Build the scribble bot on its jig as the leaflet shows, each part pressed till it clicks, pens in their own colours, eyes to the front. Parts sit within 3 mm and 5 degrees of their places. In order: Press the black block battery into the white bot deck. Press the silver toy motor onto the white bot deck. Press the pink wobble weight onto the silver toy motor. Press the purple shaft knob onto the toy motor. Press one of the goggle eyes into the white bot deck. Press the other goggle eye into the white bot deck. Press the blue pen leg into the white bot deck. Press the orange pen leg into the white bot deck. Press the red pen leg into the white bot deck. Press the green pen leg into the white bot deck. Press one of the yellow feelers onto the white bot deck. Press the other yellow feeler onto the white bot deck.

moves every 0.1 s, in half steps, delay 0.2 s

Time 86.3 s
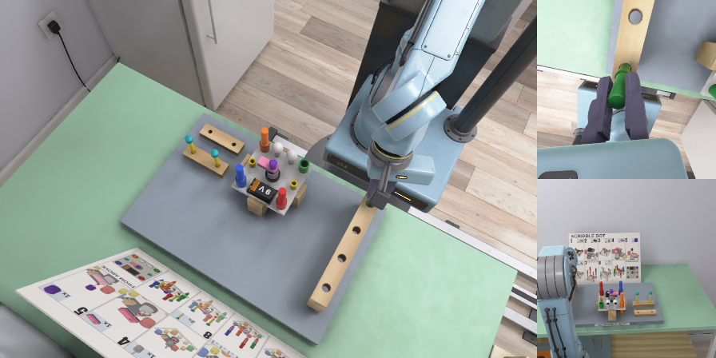C565 R551669320496595469401500513013e585595406

R500402500
R498404499
R479430514
R453468531
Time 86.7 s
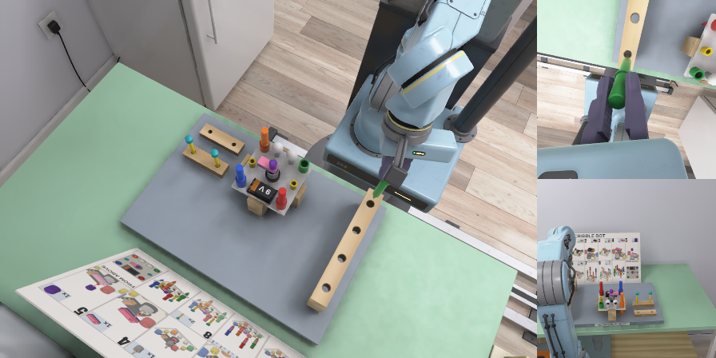C565 R551651321496595469401500513013e588595410

R436502545
R428528549
R426540550
R426540550
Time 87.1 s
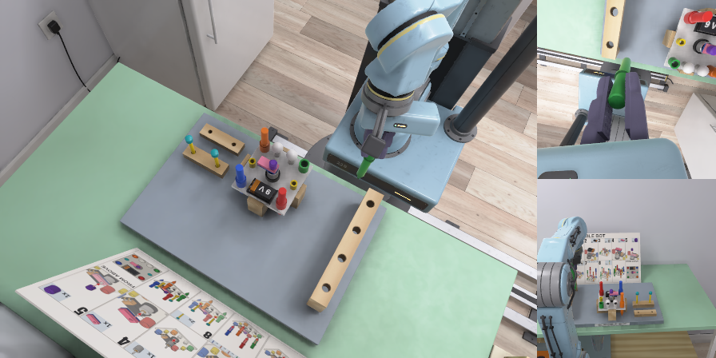C565 R542642327496595469401500513013e588596412

R431538548
R438538544
R456534533
R473530519
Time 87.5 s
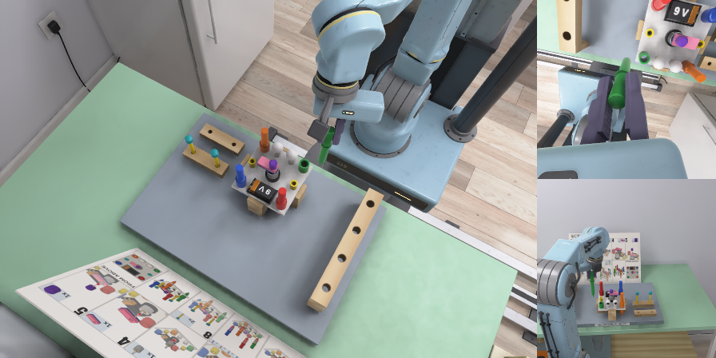C565 R524651338496595469401500513013e587595410

R489518507
hold
R500500500
hold
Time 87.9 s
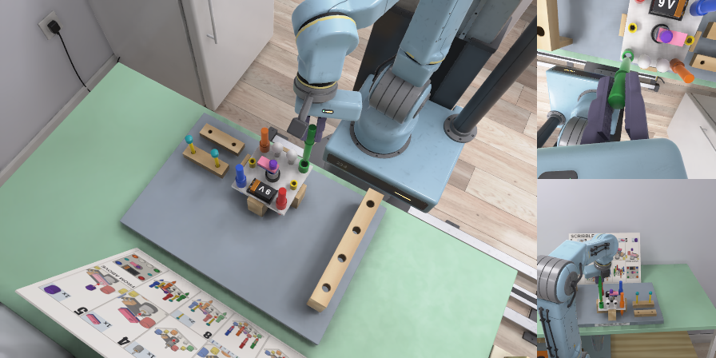C565 R519657342496595469401500513013e585595408

R500500500501500498500
R500512500
R498526499501500498500
R498534499
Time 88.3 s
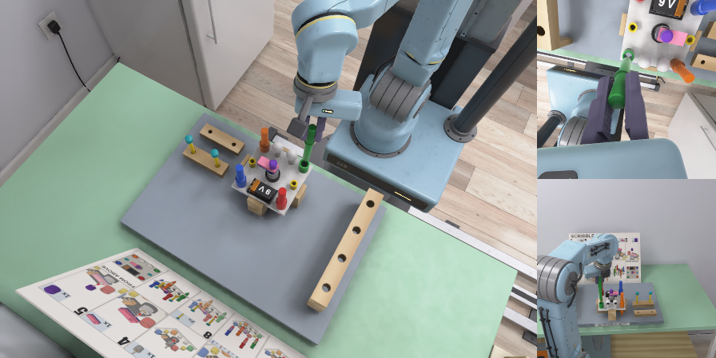C565 R519657342496595469401500513013e585595408

R498538499
R500546500
R500552500
R500554500
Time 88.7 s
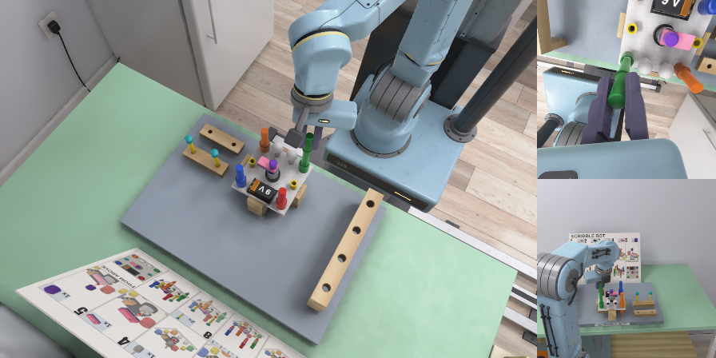C565 R519664342497595470401501513013e583594406

R500554500
R500542500
R502528501
R502522501
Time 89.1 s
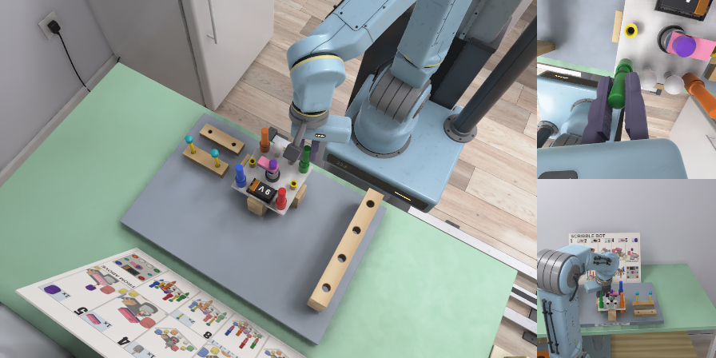C565 R519677342497595470401501513013e581594403

R500520500
R501516498
hold
R501510498
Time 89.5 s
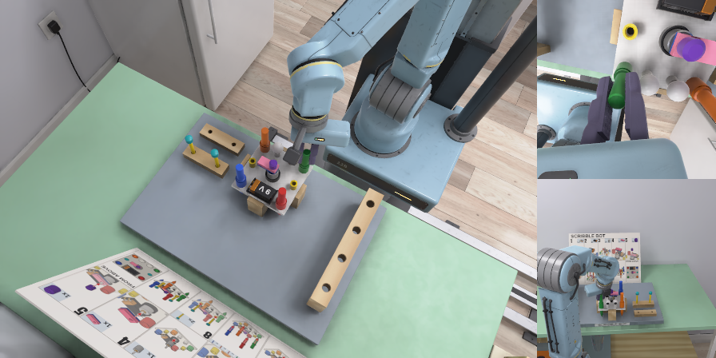C565 R519679342496595469401501513013e579594402

R501502498
R501500498
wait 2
R500500500501500498510
R500500500501500498508
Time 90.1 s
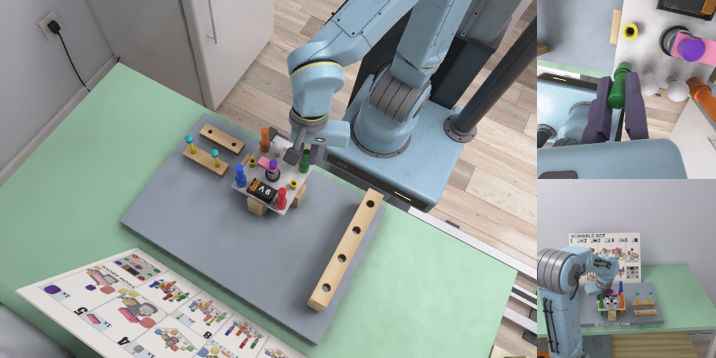C565 R519679342496595469401501513013e580594402

hold
hold
R501498498
R498492499
R498482499
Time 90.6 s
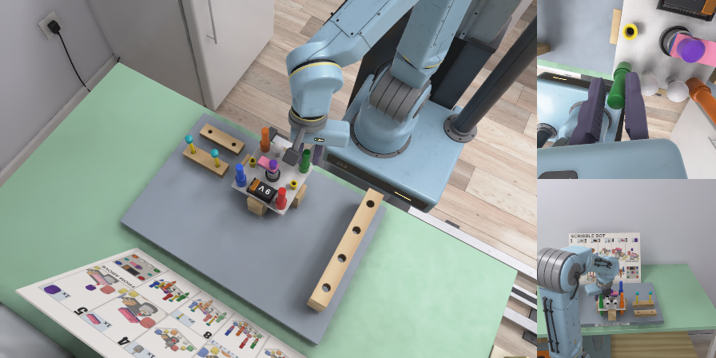C565 R519679342497595470401501513022e579594401

R499468502
R499448502
R496422501
R479422502
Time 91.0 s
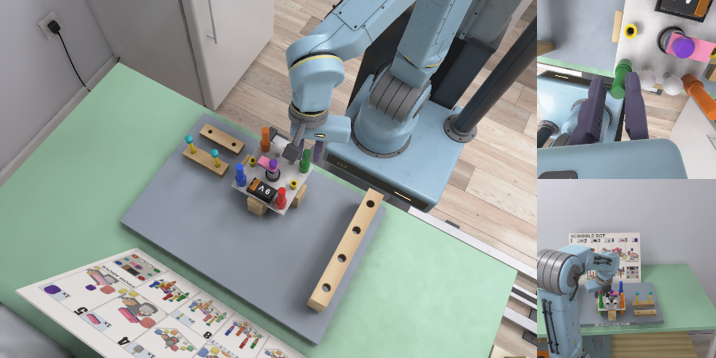C565 R519674342497595470401501513022e580594403

R441464509499498502500
R408508514498498501500
R397532514498498501500
R397538514498498501500
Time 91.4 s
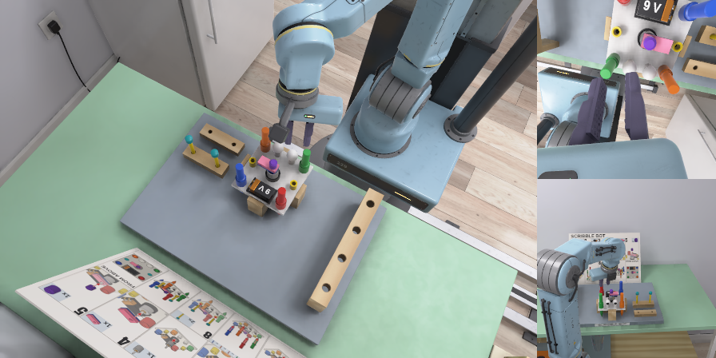C565 R513662343497595469401501512022e581594403

R399538515498498501500
R399538515498498501500
R404540514498498501500
R419538513498498501500
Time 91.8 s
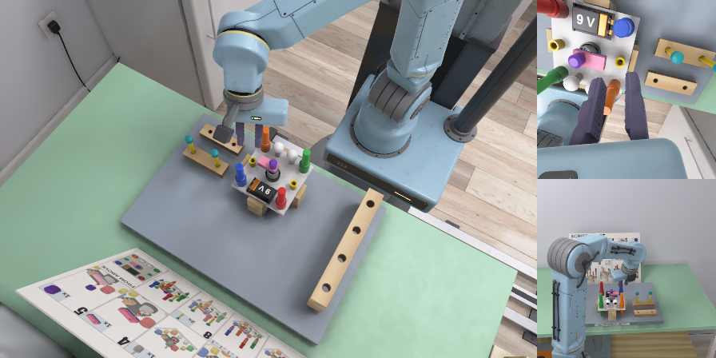C565 R488670346497594467401501511021e565595388

R449534509
R474526504499500502500
R489512501
R498504501
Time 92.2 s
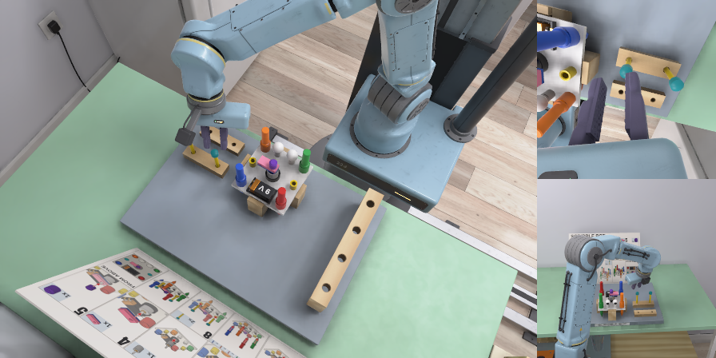C565 R473678349497594466400501509021e550600379

hold
hold
R501514498
R499530498
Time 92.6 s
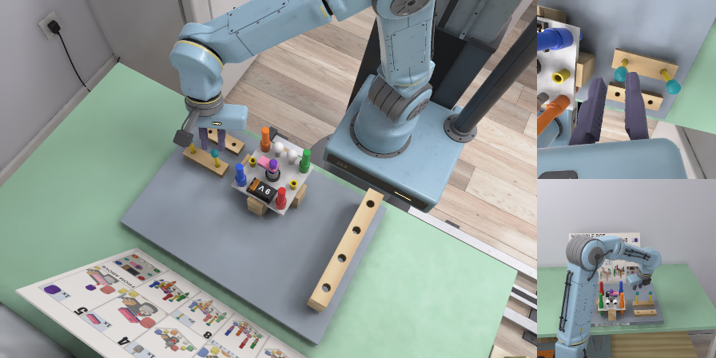C565 R472679349497594466400500509022e549600378

R498538499
R499536502
R502528501
R504518499
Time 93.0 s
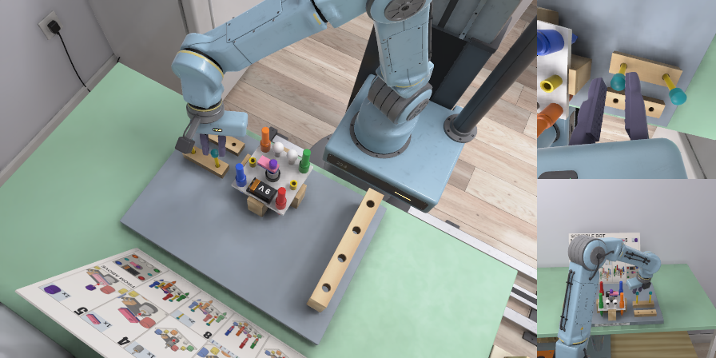C565 R472685349497594465400500509022e547601377

hold
hold
R501500498
hold
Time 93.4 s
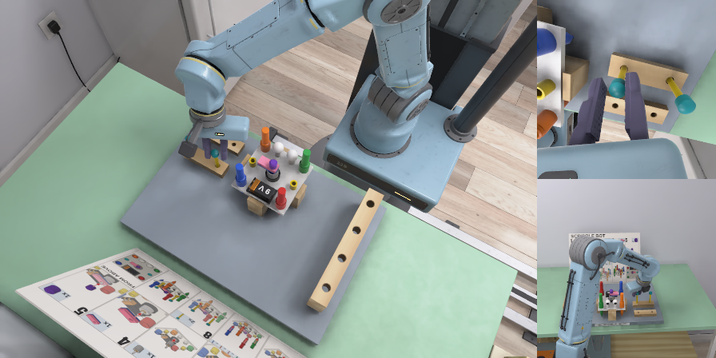C565 R472689349497594466400500509022e545602376

R500500500500500500479
hold
hold
hold
hold
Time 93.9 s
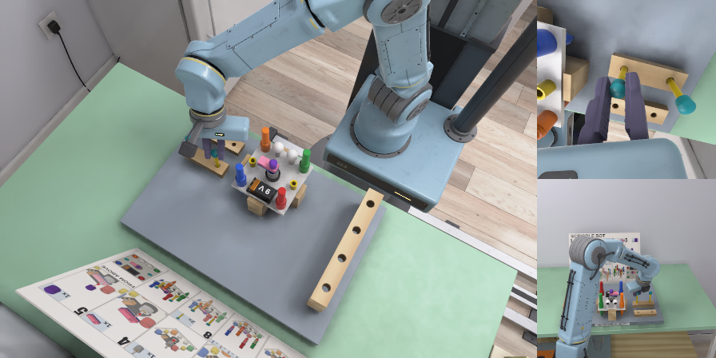C565 R472689349497594466400500509015e545602376

hold
R500498500
R500482500
R500462500
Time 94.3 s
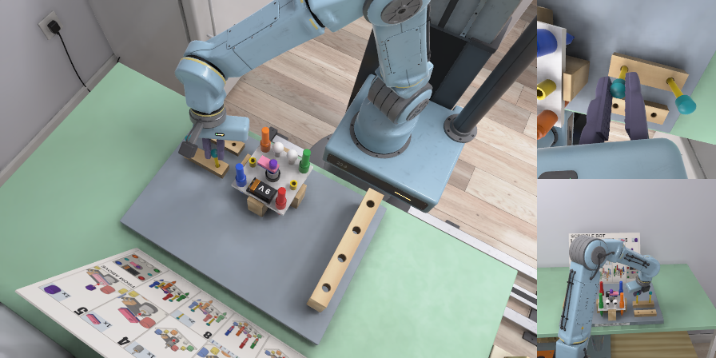C565 R472689349497594466400500509014e545602376

R500436500
R500418500
R502406501
R505402497
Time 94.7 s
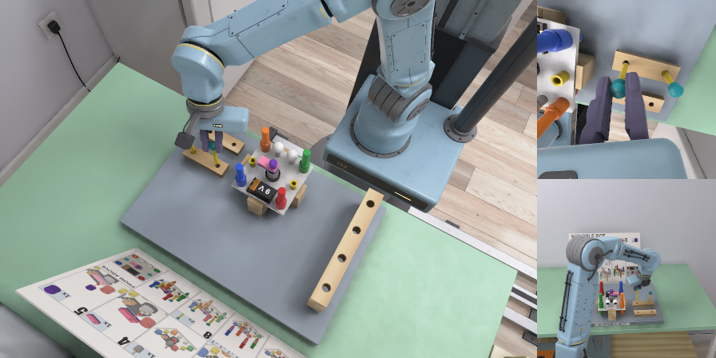C565 R472681348497594465400500509014e549600378

R522410490
R543422482
R569450473
R586480466
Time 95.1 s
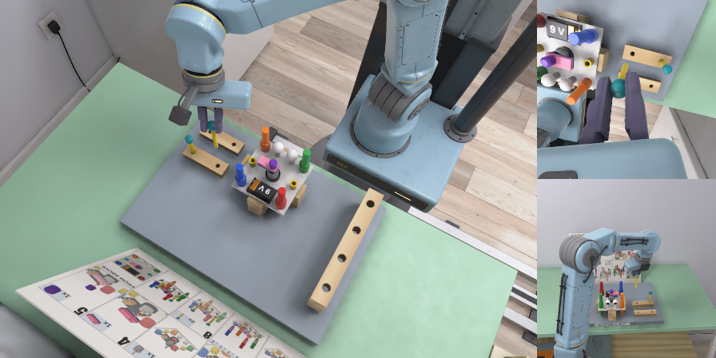C565 R476658347497594466400500509014e555598382

R593500462
R591508463
R591514463
R586520464498500499500
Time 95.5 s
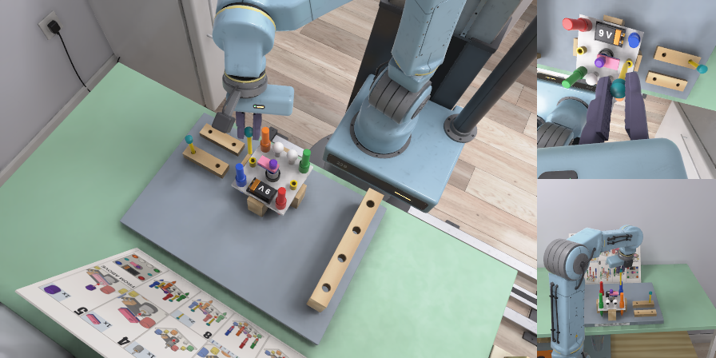C565 R494654340496594466400500509014e568595390

R570536471
R548550481
R524548489
R509536497
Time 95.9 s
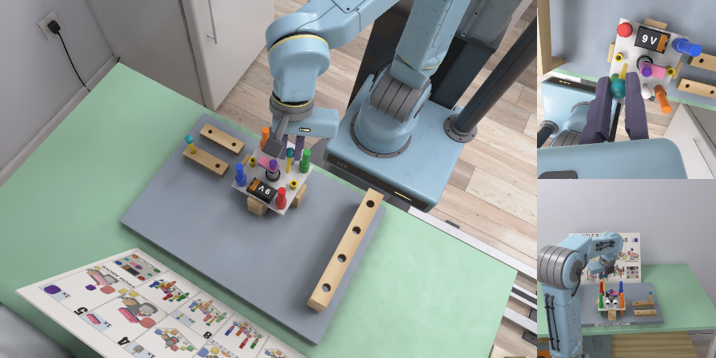C565 R511660333496594465400500510014e577594399

R503520499
hold
hold
hold
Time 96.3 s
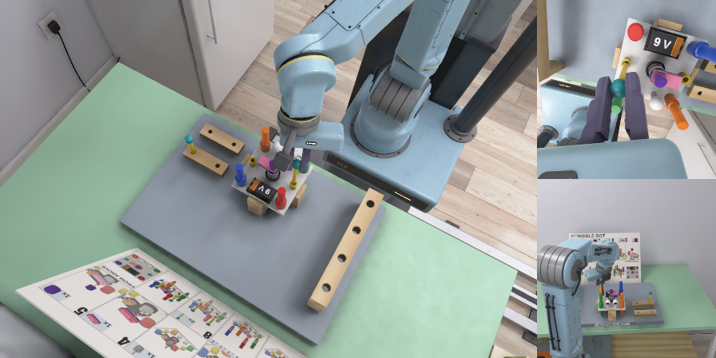C565 R513667332497594465400500510014e577594398

R500508500
R502516501
R500520500
R500520500
R500522500
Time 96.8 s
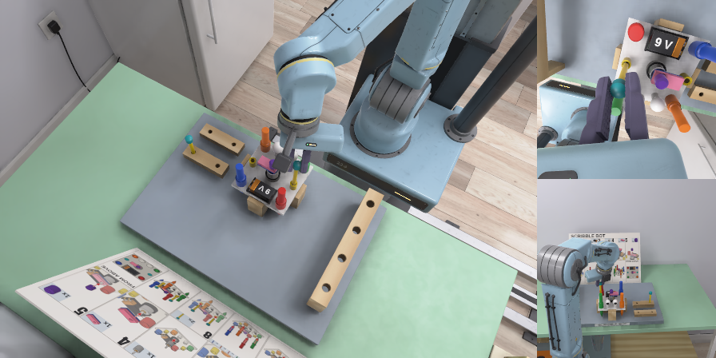C565 R514668332497594465400500510014e576594398

R500520500
R500520500
R500516500
R500516500
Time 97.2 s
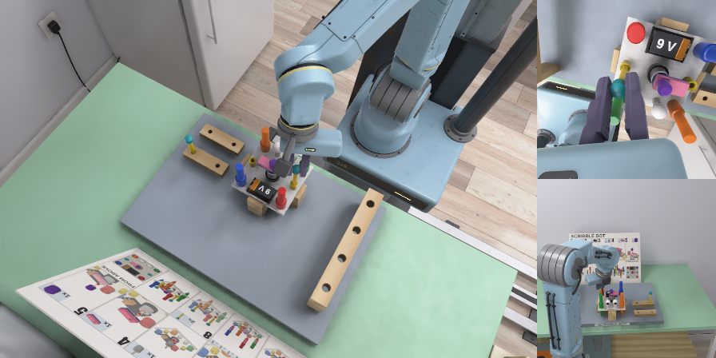C565 R514673332496594465400500510014e575594396

R500514500
R500508500
R500502500
hold
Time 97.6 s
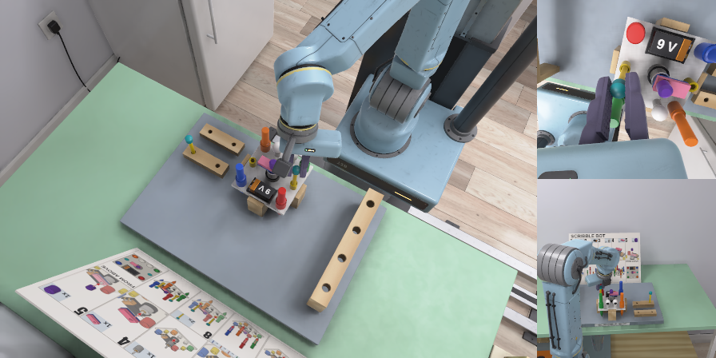C565 R514673332497593464400500510014e575594396

hold
R500500500502500501510
R500500500502500501508
hold
hold
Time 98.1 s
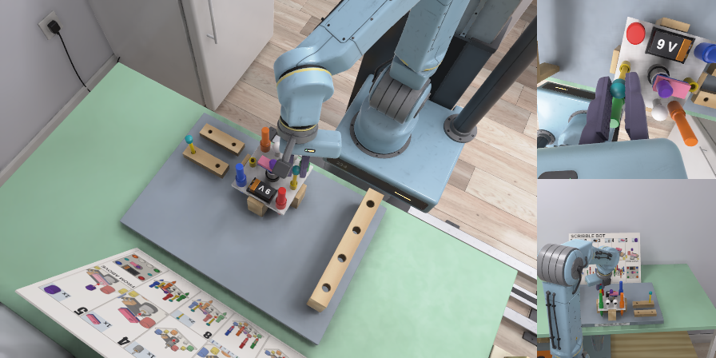C565 R513673332496594465400500510016e575594396

hold
R500496500
R498488499
R498472501
R497458503
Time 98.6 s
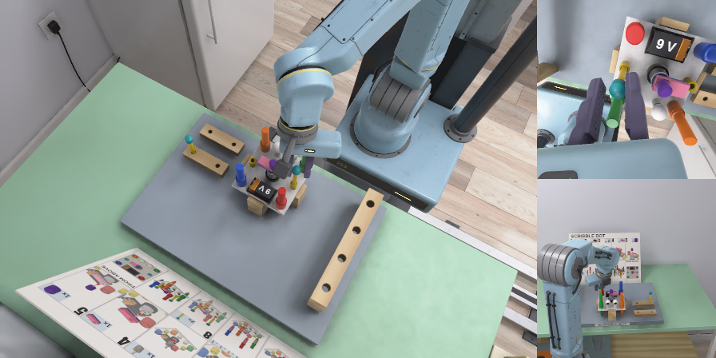C565 R513673332496594466400500510022e575594396

R483438507
R466430515
R439458527
R415496537498500499500
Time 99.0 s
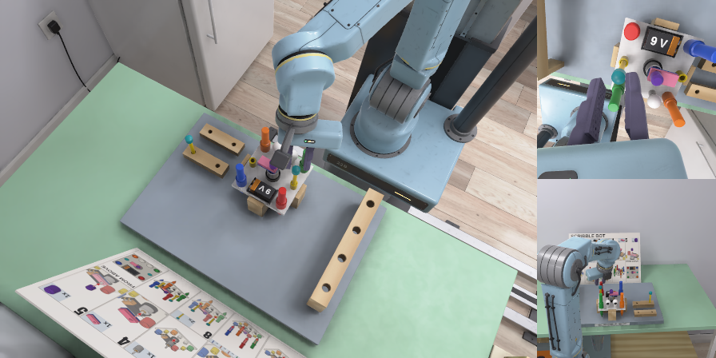C565 R512664333496594465400500509022e577594398

R406526540
R407536543
R407538543
R408538541
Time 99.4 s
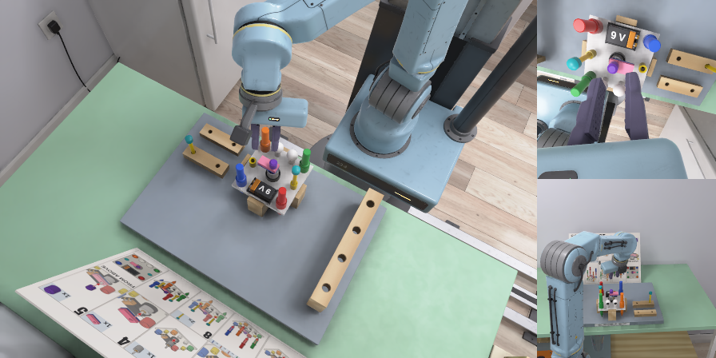C565 R496660340497593465400500509022e570594392

R410538541
R410538541
R413540538
R425538533
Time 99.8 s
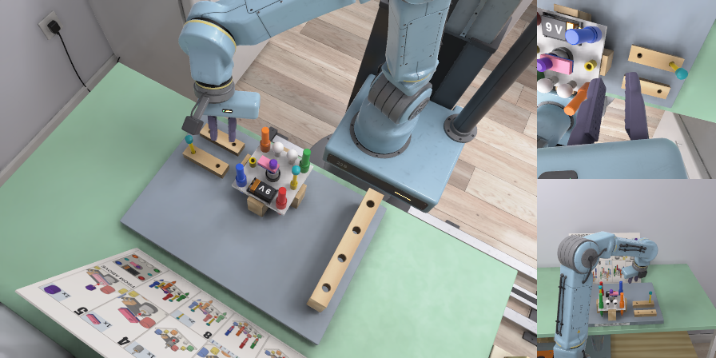C565 R475669349497593464400500509022e554598381

R447536523
R471528514
R488516505
hold
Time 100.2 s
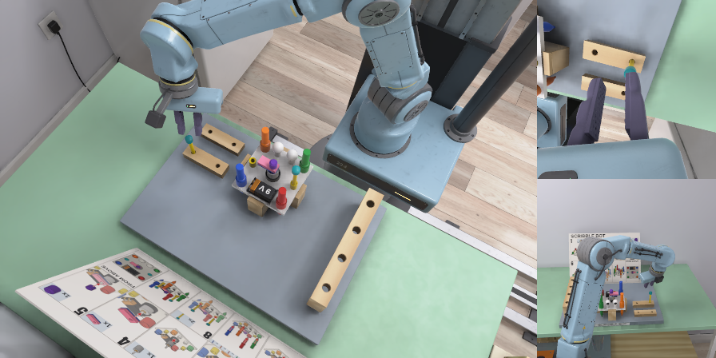C565 R459677356497593464400500509022e539604376

hold
hold
R502514501
R502530501
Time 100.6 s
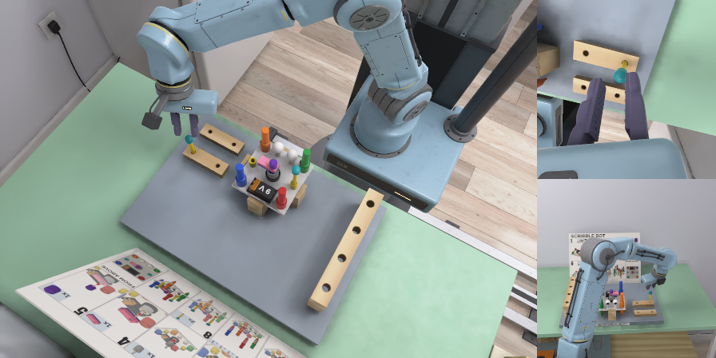C565 R458679357497593464400500509022e537605376

R500538500
R500536500
R502526501
R504516501
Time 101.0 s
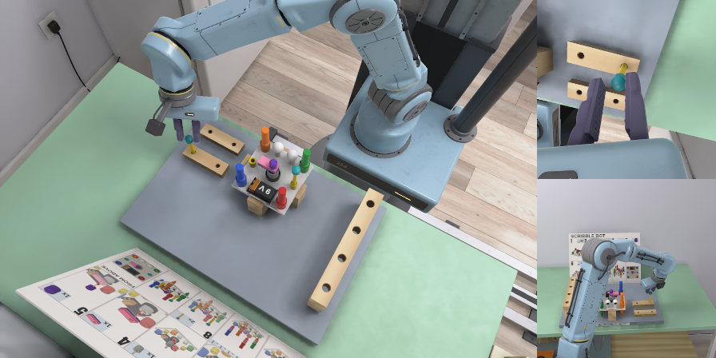C565 R458686357497593464400500509022e536606375

R502508499
hold
R500500500
hold
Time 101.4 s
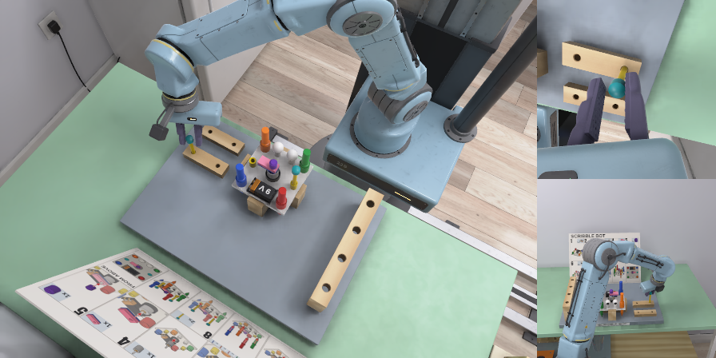C565 R458689357497593464400500509022e535607375

R500500500500500500478
R500500500
hold
hold
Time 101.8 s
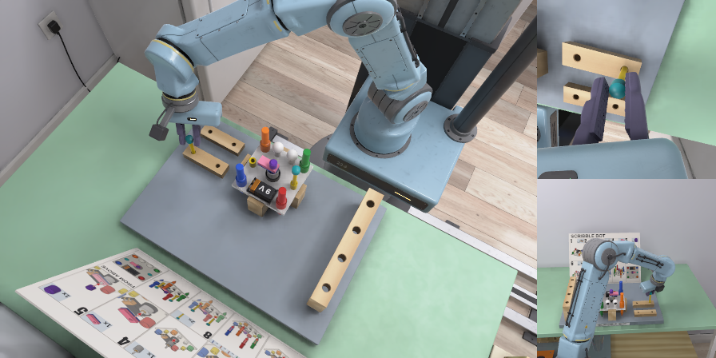C565 R458689357497593464400500509016e535607375

hold
hold
R500496500
R500480500
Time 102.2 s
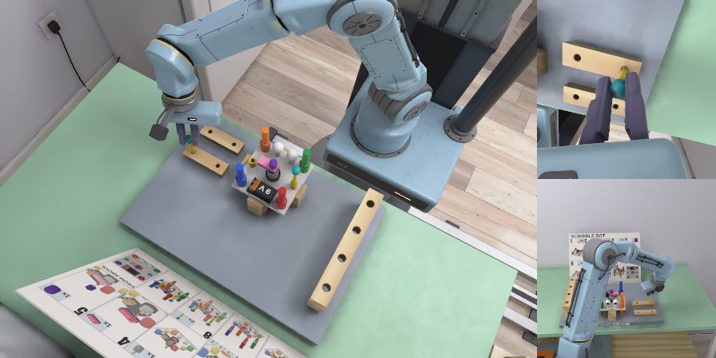C565 R458689357497593464400500509014e535607375

R500458500
R500430500
R500408500
R502398501
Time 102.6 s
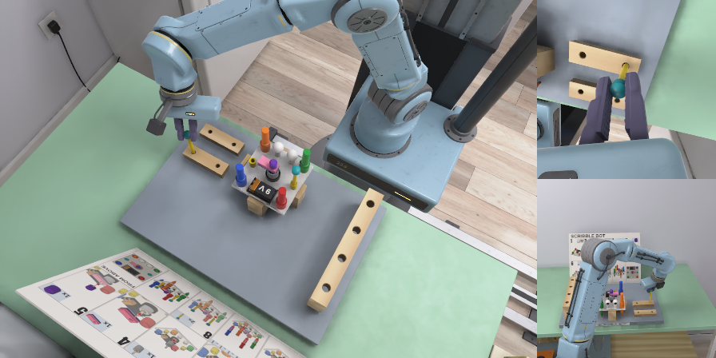C565 R458684357497593464400500510014e536606375

R509400497
R543436484
R576474469
R597502465
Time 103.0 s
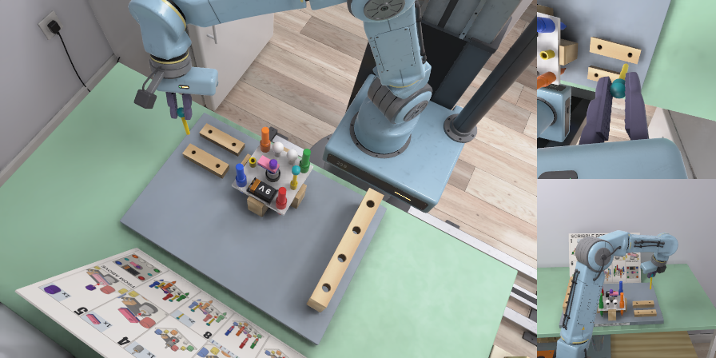C565 R460661356496593464400500510014e542603378

R599516464
R594520466498500499500
R585522468
R561522477
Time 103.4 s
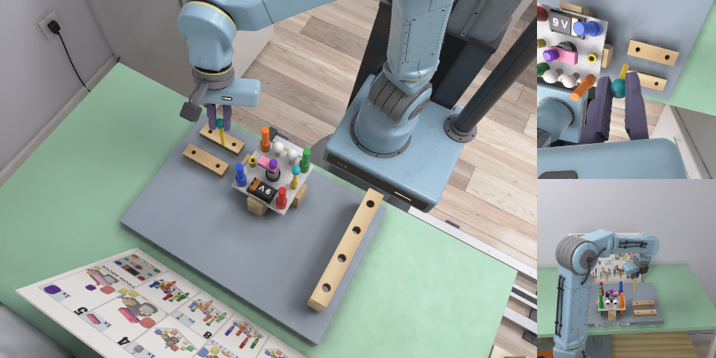C565 R481662349496593464400499509014e558597384

R536522486
R516514495
R504506499
hold
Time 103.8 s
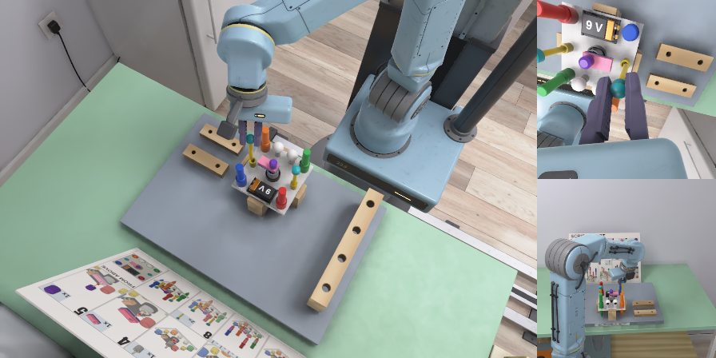C565 R492667344496593464400500510014e567595390

hold
R498506499502500499500
R498514499503500497500
R498518499
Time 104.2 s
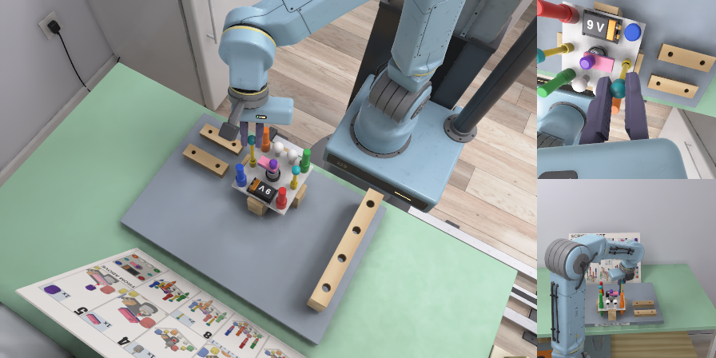C565 R492667344496593464400500510014e568595390

R499520502
R500522500
R500522500
R500520500
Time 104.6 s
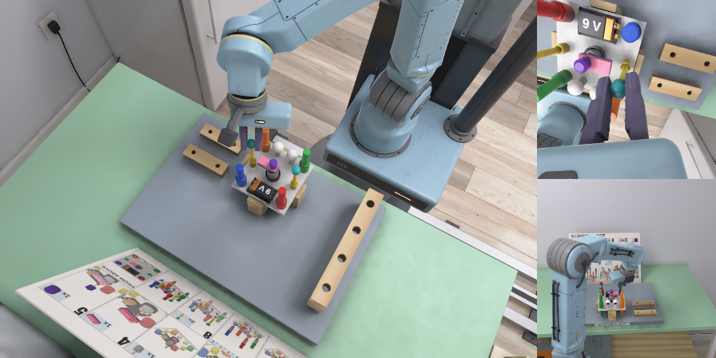C565 R492671344498594465400501510014e566595389

R500516500
hold
hold
R500508500
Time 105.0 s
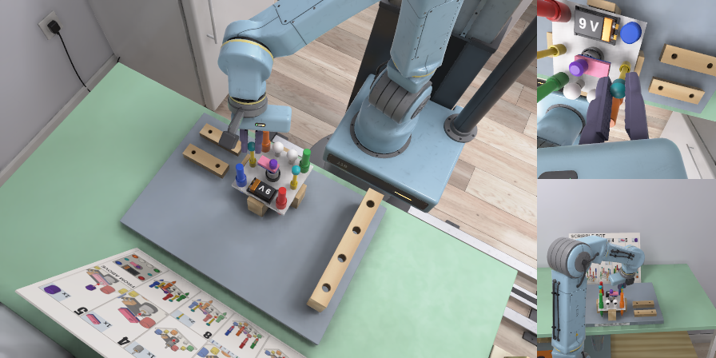C565 R492673344497593464400501510014e565595388

R500502500
hold
hold
R500500500502500501522
hold
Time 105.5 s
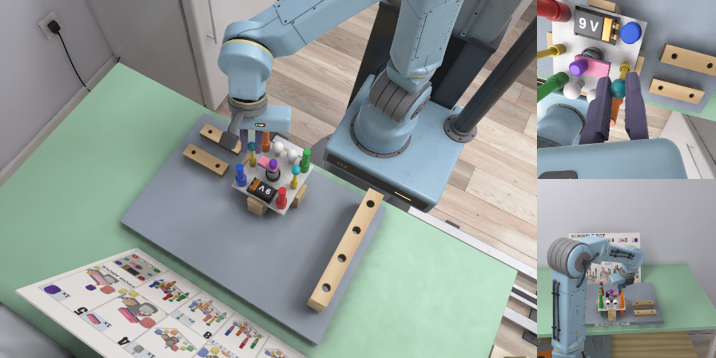C565 R492673344498594465400501509014e565595388

hold
hold
hold
R498496499
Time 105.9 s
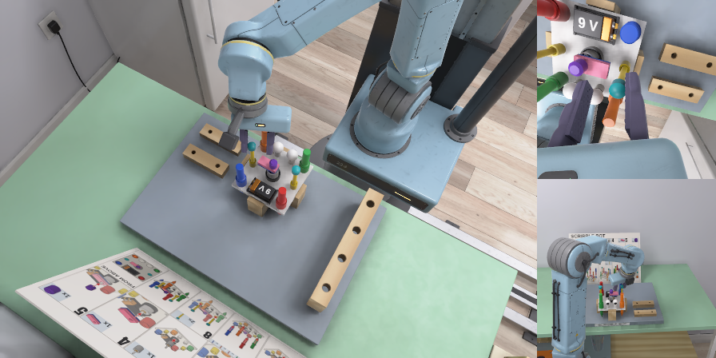C565 R492673344497594465400501510037e565595388

R498488499
R498474499
R500460500
R499442502
